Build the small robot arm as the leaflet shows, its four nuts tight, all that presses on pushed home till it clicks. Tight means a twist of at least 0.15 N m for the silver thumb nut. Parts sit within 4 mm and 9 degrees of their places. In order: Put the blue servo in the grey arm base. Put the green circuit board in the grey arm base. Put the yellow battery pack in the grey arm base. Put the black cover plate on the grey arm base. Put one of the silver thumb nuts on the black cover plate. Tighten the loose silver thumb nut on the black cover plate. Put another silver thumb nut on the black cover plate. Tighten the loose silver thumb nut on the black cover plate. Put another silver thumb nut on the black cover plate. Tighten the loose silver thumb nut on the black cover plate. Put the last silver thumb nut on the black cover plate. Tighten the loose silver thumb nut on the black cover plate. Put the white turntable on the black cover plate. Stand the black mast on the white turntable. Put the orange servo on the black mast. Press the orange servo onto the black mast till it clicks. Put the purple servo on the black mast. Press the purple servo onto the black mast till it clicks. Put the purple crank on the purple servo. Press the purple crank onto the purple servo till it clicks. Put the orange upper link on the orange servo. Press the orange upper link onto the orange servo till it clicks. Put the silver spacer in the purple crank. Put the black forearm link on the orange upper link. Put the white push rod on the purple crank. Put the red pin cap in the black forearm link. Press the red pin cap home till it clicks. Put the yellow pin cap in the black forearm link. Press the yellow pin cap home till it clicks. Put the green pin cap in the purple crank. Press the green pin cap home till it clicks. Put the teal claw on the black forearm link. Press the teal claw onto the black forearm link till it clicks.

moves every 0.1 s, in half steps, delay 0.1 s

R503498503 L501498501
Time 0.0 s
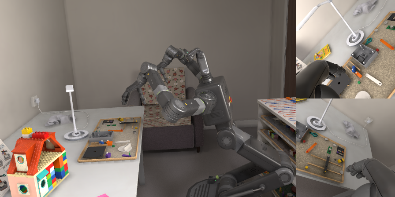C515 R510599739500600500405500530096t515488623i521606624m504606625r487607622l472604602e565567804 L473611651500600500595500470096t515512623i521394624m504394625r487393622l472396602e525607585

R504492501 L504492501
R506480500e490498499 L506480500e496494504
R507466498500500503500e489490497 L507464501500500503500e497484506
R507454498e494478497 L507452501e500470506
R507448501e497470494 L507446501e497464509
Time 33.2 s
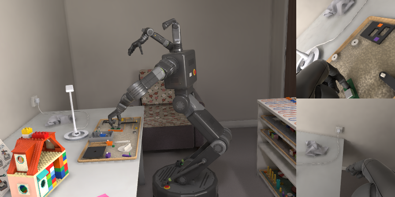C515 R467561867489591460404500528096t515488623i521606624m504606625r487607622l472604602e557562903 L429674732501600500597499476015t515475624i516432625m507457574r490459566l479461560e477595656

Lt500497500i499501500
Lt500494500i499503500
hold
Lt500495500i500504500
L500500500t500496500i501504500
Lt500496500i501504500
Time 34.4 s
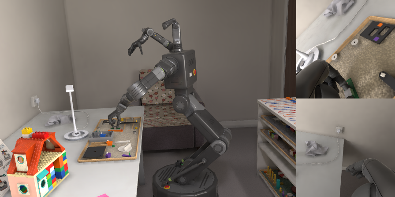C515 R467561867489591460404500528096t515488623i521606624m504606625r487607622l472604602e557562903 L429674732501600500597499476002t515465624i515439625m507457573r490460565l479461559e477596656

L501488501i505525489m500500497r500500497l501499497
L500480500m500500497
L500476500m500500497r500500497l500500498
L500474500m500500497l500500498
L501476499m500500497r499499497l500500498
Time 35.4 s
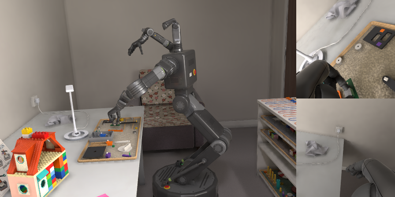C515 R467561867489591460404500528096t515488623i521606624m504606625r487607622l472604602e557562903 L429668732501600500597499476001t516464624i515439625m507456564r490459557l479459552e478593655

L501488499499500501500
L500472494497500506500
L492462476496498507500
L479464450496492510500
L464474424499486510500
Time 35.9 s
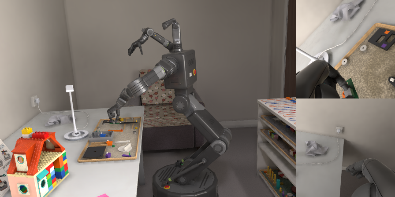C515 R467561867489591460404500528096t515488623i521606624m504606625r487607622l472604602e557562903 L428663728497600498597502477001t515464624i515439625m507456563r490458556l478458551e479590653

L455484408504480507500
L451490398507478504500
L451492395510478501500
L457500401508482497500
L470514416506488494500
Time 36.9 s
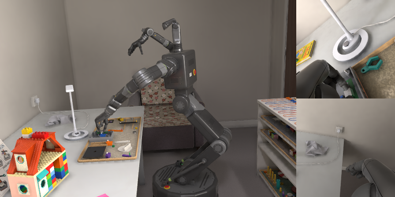C515 R467561867489591460404500528096t515488623i521606624m504606625r487607622l472604602e557562903 L413667694497600504600503498001t515464624i515439625m507456563r490458556l478458551e487576647

hold
hold
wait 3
L500498503
hold
hold
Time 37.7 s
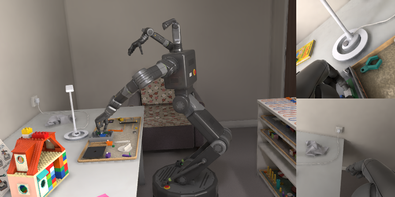C515 R467560867489591460404500528096t515488623i521606624m504606625r487607622l472604602e557562903 L413667694497600503600503498001t515464624i516439625m507456563r490458556l478458551e487577647

hold
L501502501
L501506501501498499500
L501510501
L500508500
L500504500
hold
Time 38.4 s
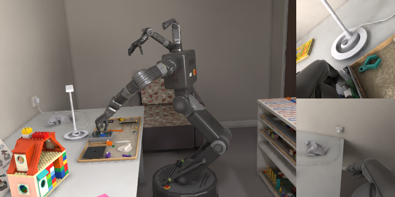C515 R467561867489591460404500528096t515488623i521606624m504606625r487607622l472604602e557562903 L413669694498600504600502499001t515464624i516439625m507456563r490458556l478458551e487578647

hold
L501498501501500499500
L501500501
L500500500503498500500
L500502500
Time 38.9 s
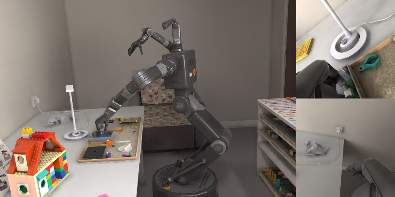C515 R467560867489591460404500528096t515488623i521606624m504606625r487607622l472604602e557562903 L413669694499600505600501499001t515464624i516439625m507456563r490458556l478458551e487578647

L501502501
L501502501
L501502501
L501502501
L501502501
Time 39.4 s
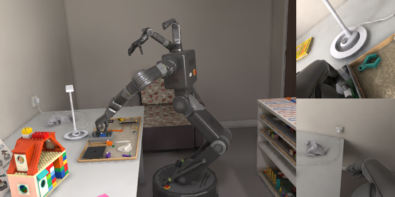C515 R467560867489591460404500528096t515488623i521606624m504606625r487607622l472604602e557562903 L413670694499600506600501500001t515464624i516439625m507456563r490458556l478458551e487578647

L500502500
L500502500
L501502501
L501502501
hold
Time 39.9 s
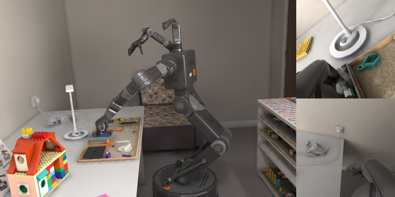C515 R467560867489591460404500528096t515488623i521606624m504606625r487607622l472604602e557562903 L413671694498600506600502500001t515464624i516439625m507456563r490458556l478458551e486579647

hold
Lt505464481i508537479r500499500
L501498501t505466483i507534482
Lt501488496i502512496r500500499
Lt500501500i500499500r500501500
Lt500502500i500498500
Lt500502500i500498500
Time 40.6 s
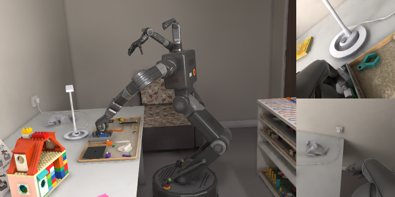C515 R467561867489591460404500528096t515488623i521606624m504606625r487607622l472604602e557562903 L413671694499600506600501500002t515464624i516439625m507456563r490457556l478458551e486579647

Lt500502500i500498500
Lt500503500i500498500
Lt500503500
Lt500503500i500501500
hold
hold
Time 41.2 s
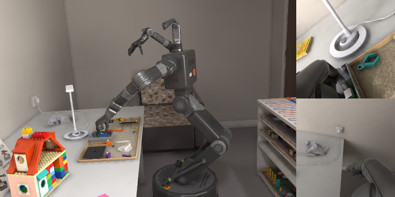C515 R467560867489591460404500528096t515488623i521606624m504606625r487607622l472604602e557562903 L413671694499600506600501500009t515469624i515435625m507456563r490458556l478458551e486579647

L500478500t500499500i500501500
L499460501500502500500
L500448503499508501500t500499500m500500501
L502450507499518501500t500504500i500497500m500502504r500502503l500501501
L503452514499528499500t500509500i499493500m499501507r500501506l501502505
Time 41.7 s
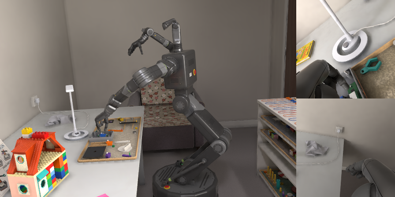C515 R467560867489591460404500528096t515488623i521606624m504606625r487607622l472604602e557562903 L413664695498600505600502496008t515469624i515436625m507456563r490458556l478458551e488575647

L506458522499536499500i499493500m499501505r500501505l500501504
L506464531499538501500i500495500r500500503l500501503
L508470538499540501500m500500502r500500502l500500502
L509476542500540500500m500500502r500500502
L512480545500540500500m500500502r500500502l501500502
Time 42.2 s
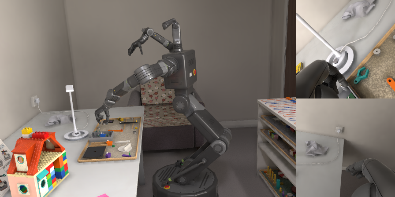C515 R467560867489591460404500528096t515488623i521606624m504606625r487607622l472604602e557562903 L415655702500600504593502465020t515478624i515428625m506457570r490460563l478460556e490571646

L512482548499540501500m500500502r500500502
L513484551499540501500m500500502r500500502l500500502
L513488553500540500500m500500502
L513490556500540500500m500499502r500500501l500500501
L513490556500540500500
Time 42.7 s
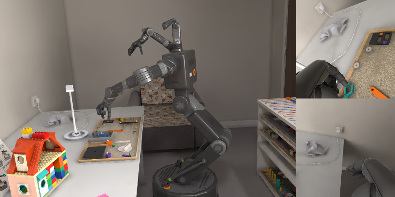C515 R467560867489591460404500528096t515488623i521606624m504606625r487607622l472604602e557562903 L418651714501600503575502434020t515478624i515428625m506457573r490460566l478460559e488573646

L515490556500540503500
L515492556500540503500
L516494559501540501500e472530518
L514496558500540500500e468532522
L513496559499540501500e467530523
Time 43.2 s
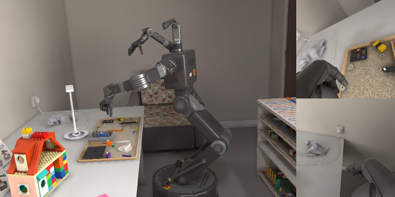C515 R467560867489591460404500528096t515488623i521606624m504606625r487607622l472604602e557562903 L421650727500600503551503414021t515478624i515428625m506457574r490460566l478461559e483581650

L514498558499540501500e467536526
L513496556501538501500
L515500556501538501500
L515498556501540501500
L514500558500540503500
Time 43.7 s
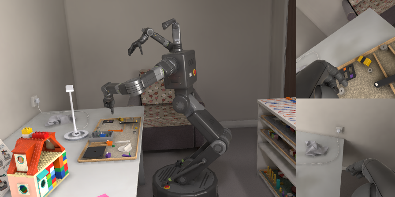C515 R467561867489591460404500528096t515488623i521606624m504606625r487607622l472604602e556562903 L425649743500600503514503401021t515478624i515428625m506457574r490460566l478461559e474590657

L513502556499540501500
L514504555499538501500
L515504553499538501500
L515506551499540501500
L513506551500540500500
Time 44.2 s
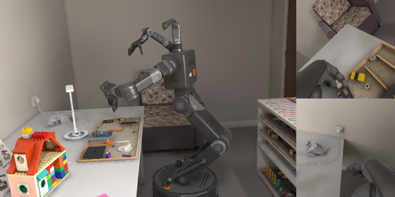C515 R467561867489591460404500528096t515488623i521606624m504606625r487607622l472604602e556562903 L429650758500600502479502402021t515478624i515428625m506457574r490460566l478461559e465599669

L514508549501540501500
L512510548500538503500
L514514544499538501500
L511518541499540501500
L511522535499540501500e475510561
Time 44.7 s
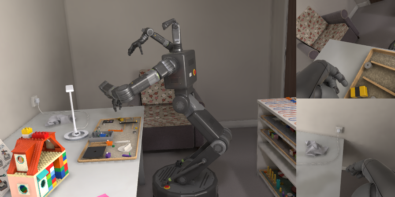C515 R467561867489591460404500528096t515488623i521606624m504606625r487607622l472604602e556562903 L432654770500600502447501415021t515478624i515428625m506457574r490460566l478461559e457605683

L509526531497538500500
L508530524497538500500
L506536517499534499500
L502534507500524500500
L503532500500514500500
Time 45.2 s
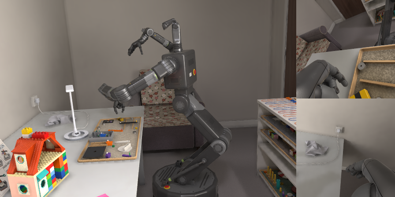C515 R467561867489591460404500528096t515488623i521606624m504606625r487607622l472604602e557562903 L433661776500600501424501435021t515478624i515428625m506457574r490460566l478461559e452608698

L501520499
hold
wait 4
L501498496
hold
L501498496
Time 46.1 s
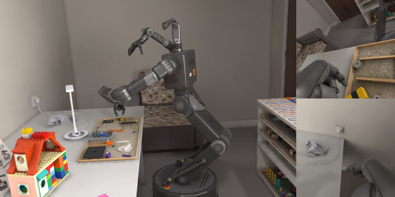C515 R467561867489591460404500528096t515488623i521606624m504606625r487607622l472604602e557562903 L433666776500600500420500440021t515478624i515428625m506457574r490460566l478461559e453610701

hold
hold
hold
L501510499499498501500
L500522500
L501524501
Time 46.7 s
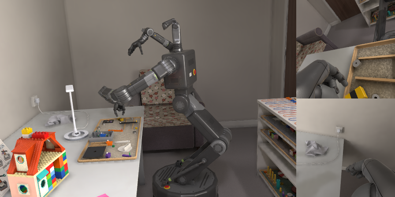C515 R467561867489591460404500528096t515488623i521606624m504606625r487607622l472604602e557562903 L433666776500600500420500440021t515478624i515428625m506457574r490460566l478461559e453610700

L500518500
L501514499
L501512499
L501510499
L501508499
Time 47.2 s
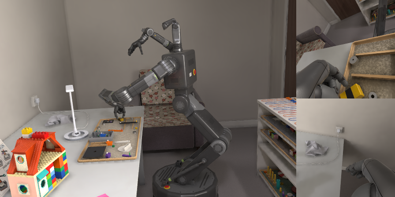C515 R467561867489591460404500528096t515488623i521606624m504606625r487607622l472604602e557562903 L433672776500600500420500439021t515478624i515428625m506457574r490460566l478461559e453612702

L501504499
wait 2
Lt501499500i500502500
Lt501497500i500504500
hold
Lt500497500i500504500
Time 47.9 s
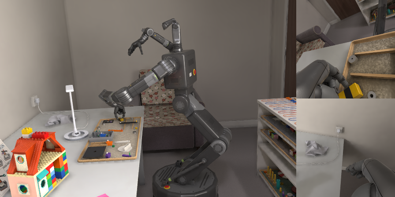C515 R467561867489591460404500528096t515488623i521606624m504606625r487607622l472604602e557562903 L433673776500600500420500439018t515476624i515430625m506457574r490460566l478461559e454613702

Lt500498501i500504500
Lt500498501i500504500
Lt500497500i500504500
Lt500495500i500504500
Lt500498500i500501500
Lt500494499i500505499m500500499r500500499
L501500499t500490497i501510497m500500497r500500497l501500497
hold
Lt501489497i502512497m500500497r500500497
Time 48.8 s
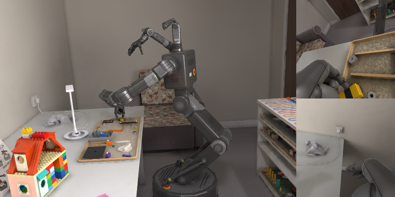C515 R467561867489591460404500528096t515488623i521606624m504606625r487607622l472604602e557562903 L433673776500600500420500439011t515472624i515435625m506456572r490460564l479460557e454613702

Lm500500497r500500497l501499498
L501498499m500500497l501499498
Li501511497m500500497r500500497l500500498
L501496499500498500500m500500497l500500498
L498496496500486500500m500500497r500499497l500500498
L497498494500476500500
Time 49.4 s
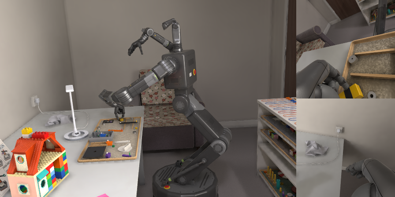C515 R467561867489591460404500528096t515488623i521606624m504606625r487607622l472604602e557562903 L433673776500600500421500439011t515472624i515436625m506456567r490460560l479460554e454613702

L496498493500470500500m500500497r500499498l500499498
L493496493500470500500
L493498493500470500500e508494472
L494498494501470501500m500499499r499499499
L494498494501470501500
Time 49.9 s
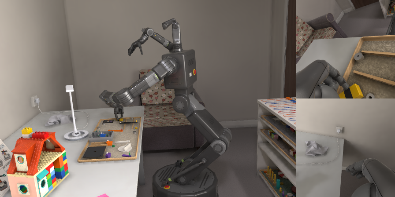C515 R467561867489591460404500528096t515488623i521606624m504606625r487607622l472604602e557562903 L432673775500600499438500422011t515472624i515436625m507456563r490459557l478459551e456613696

L496498493500472500500
L498498496500482500500r500498499
L501500499500492500500
hold
Lt500492498i501508498
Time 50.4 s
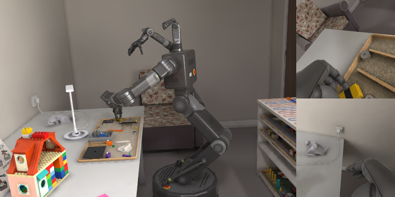C515 R467561867489591460404500528096t515488623i521606624m504606625r487607622l472604602e557562903 L431673774500600500454500411011t515472624i515436625m507455563r490457556l478459551e458613691

Lt500497499i500503499r500501500
Lt500501500i500499500
Lt500501500i500499500
Lt500502500i500498500
Lt500502500i500498500
Lt500505500i500494500m500500502r500500501l500501501
Lt500504500m500501506r500501502l501502503
Lm500502507r500502506l501502505
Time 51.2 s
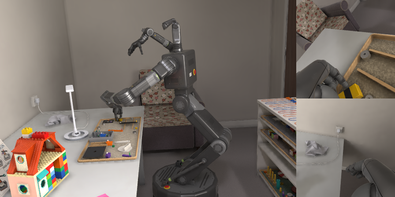C515 R467561867489591460404500528096t515488623i521606624m504606625r487607622l472604602e557562903 L431673774500600499454500411019t515477624i515430626m507455564r490458557l478459552e458613691

Lm500501507r500501504
Lm500500505
Lm500500502r500500502l500500502
Lm500500502
Lr500500502l500500502
Lr500500502l500500502
Lr500500502
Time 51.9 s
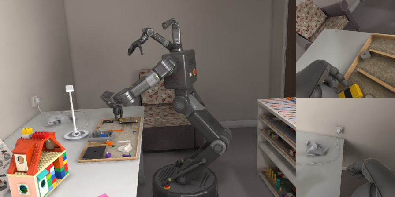C515 R467561867489591460404500528096t515488623i521606624m504606625r487607622l472604602e557562903 L431673774500600499454500411021t515479624i515428626m507457573r490459564l478461558e458613691

L501490499m500499501r500500502
L501480499
L500470497
L501468499
L501474499
L501486499
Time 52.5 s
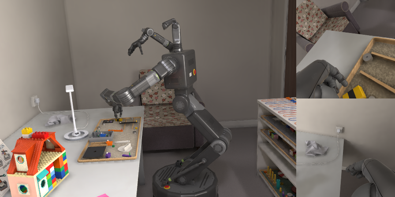C515 R467561867489591460404500528096t515488623i521606624m504606625r487607622l472604602e557562903 L431668774500600500454500411022t515479624i515428626m507456574r490459565l478461559e457611690

hold
L501498499
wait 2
L501490499500494500500
L501484499500486500500t500502500i500498500
L501482499501476501500t500508500i500492500
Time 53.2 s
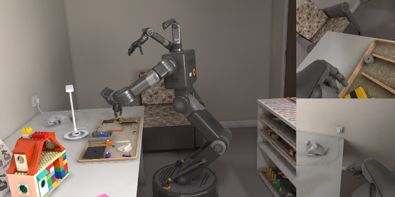C515 R467561867489591460404500528096t515488623i521606624m504606625r487607622l472604602e557562903 L431667774500600499454500411022t515479624i515428626m507456574r490459565l478461559e457610689

L501486499501468501500t500512500i500488500
L501490499500462500500
L501490499501460499500
L501492499503462500500
L501492499501462501500e509488476
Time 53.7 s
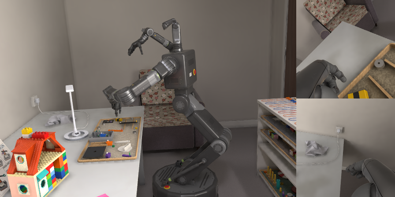C515 R467561867489591460404500528096t515488623i521606624m504606625r487607622l472604602e557562903 L431663774500600500482500402039t515490624i515416626m507456574r490459565l478461559e459609683

L501494499500462500500
L501494499501462499500
L501496499501462499500
L501496499500462500500
L501496499500462500500
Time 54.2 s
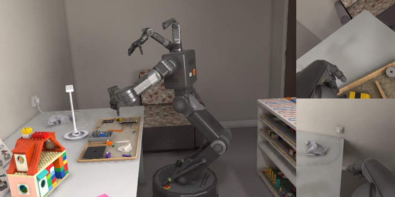C515 R467561867489591460404500528096t515488623i521606624m504606625r487607622l472604602e557562903 L431662774501600501516501401040t515491624i515415626m507456574r490459565l478461559e462608678

L501496499500462500500
L501498499500462500500
L501496499500462500500
L501498499500462500500
L500498500500460500500
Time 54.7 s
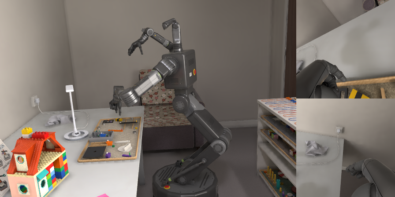C515 R467561867489591460404500528096t515488623i521606624m504606625r487607622l472604602e557562903 L431662774500600501545501411040t515491624i515415626m507456574r490459565l478461559e464610677

L500500500500460500500
L501500499500462500500
L501502499500462500500
L501502499499462501500
L500506500497464500500e498520523
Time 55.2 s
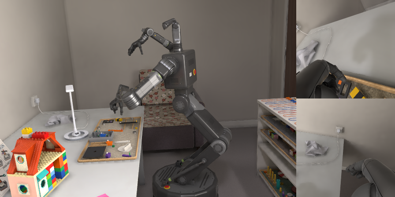C515 R467561867489591460404500528096t515488623i521606624m504606625r487607622l472604602e557562903 L430662774500600501575501434040t515491624i515415626m507456574r490459565l478461559e466615679

L500508500497466500500
L503516500497476500500
L503520500
L501516499500496500500
hold
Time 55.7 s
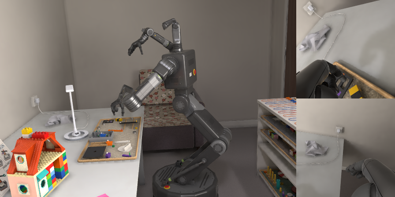C515 R467561867489591460404500528096t515488623i521606624m504606625r487607622l472604602e557562903 L431665774500600500588500453040t515491624i515415626m507456574r490459565l478461559e466620684

hold
hold
L503510500
L503522500500502500500
L503524500
L501518499
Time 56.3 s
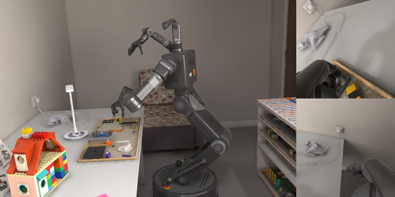C515 R467561867489591460404500528096t515488623i521606624m504606625r487607622l472604602e557562903 L431668774500600500589500454040t515491624i515415626m507456574r490459565l478461559e467621684

L501514499
L501514499
L500512500
L500510500
hold
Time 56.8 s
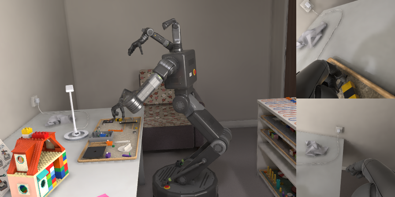C515 R467561867489591460404500528096t515488623i521606624m504606625r487607622l472604602e557562903 L431672774500600500588500453040t515491624i515415626m507456574r490459565l478461559e468623684

hold
L501498499
Lt500494500i500504500
hold
Lt500494500i500504500
Lt500496500i500505500
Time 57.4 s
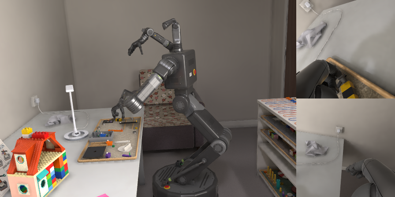C515 R467561867489591460404500528096t515488623i521606624m504606625r487607622l472604602e557562903 L431673774500600500588500453034t515487624i515418626m507456574r490459565l478461559e469623685

Lt500497500i500505500
Lt500497500i500505500
Lt500501500i500501500
Lt501490498i501511498m500500499r500500499
Lt502479496i502521496m500500497r500500497l501499498
Lt502471492i503528492
L501496499t502472493m500500497r500500497l501499497
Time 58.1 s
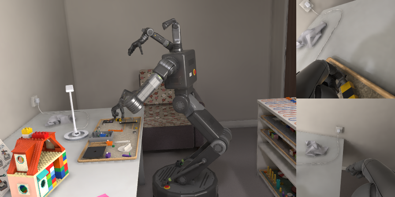C515 R467561867489591460404500528096t515488623i521606624m504606625r487607622l472604602e557562903 L431674774500600500588500453027t515482624i515424625m507456573r490459564l479461559e469623685

L501490499t502470492i504529492m500500497r500500497
L500484500m500500497l500500498
L500478500m500500497r500500497l500500498
L500476500
L501474499m500500497r500499497l500499498
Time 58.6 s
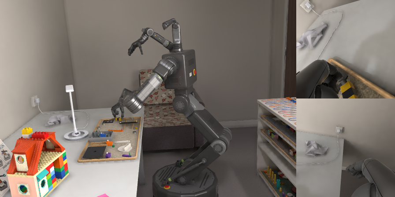C515 R467561867489591460404500528096t515488623i521606624m504606625r487607622l472604602e557562903 L431672774500600500588500453026t515482624i514425625m507456569r490459561l479460555e468623684

L501480499
Lm500500497r500499498l500499498
hold
hold
L501478496499498501500m500499498r499499499l500499499
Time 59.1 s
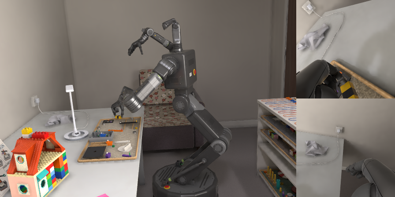C515 R467561867489591460404500528096t515488623i521606624m504606625r487607622l472604602e557562903 L431668774500600500588500453026t515482624i515425625m507456564r490458557l478459552e467621684

L501460487499496501500
L498454462497492503500
L496464432497488503500e507462449
L492476407496486504500e519452427
L486488393497486506500e533444416
